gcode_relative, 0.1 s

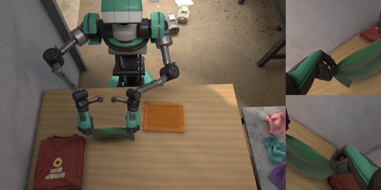R 663 -186 1035, 15 9 -98, 99 1 15, 2, tips 16 43 122, 21 60 125, 4 60 125, -13 56 122, -28 58 109. L 661 25 1031, 15 -9 -98, -99 -1 -15, 4, tips 16 -41 122, 20 -61 125, 4 -61 124, -12 -57 122, -27 -58 109. Base. Camera 955 96 2176, -40 1 -92, 2 100 0

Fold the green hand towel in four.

T1 G91 G1 X2.6 Y0.3 Z3.8 A0.0 B0.0 C0.0 S0.0
T2 G91 G1 X3.7 Y0.3 Z3.5 A0.0 B-0.4 C0.0 S0.0
